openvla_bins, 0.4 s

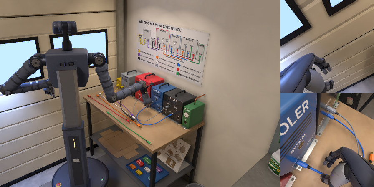R 64 103 2153, -11 59 80, 55 71 -44, 23, tips 15 28 125, 24 65 125, 7 66 126, -10 40 66, -21 39 60. L -795 19 2072, 5 80 59, 65 43 -63, 23, tips 15 -27 125, 24 -66 126, 7 -66 125, -10 -40 66, -22 -40 59. Base. Camera 1938, 3 -90 -44

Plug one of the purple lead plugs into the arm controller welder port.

101 119 126 122 101 110 61 128 128 128 128 128 128 128 128 128 128 128 128 128 128 128 128 128 128 128 128 128 64 128 128 128 128 128 128 128 128 128 128 128 128 128 128 128 128 128 128
